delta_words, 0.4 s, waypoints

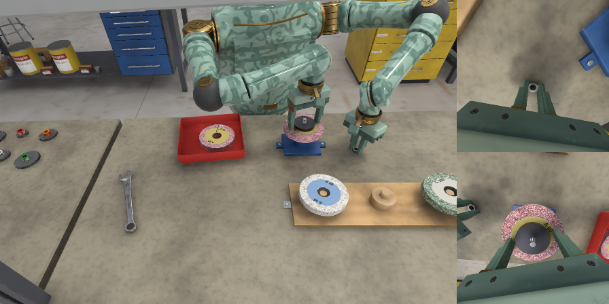R 204 574 693, 0 100 1, -96 0 -29, 80. L 376 665 657, 1 100 0, -53 1 85, 18. Base. Camera 678, -4 71 71, 100 6 0

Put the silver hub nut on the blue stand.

R right 1 up 35 L right 0 tipaway 0 close 18 B500500500
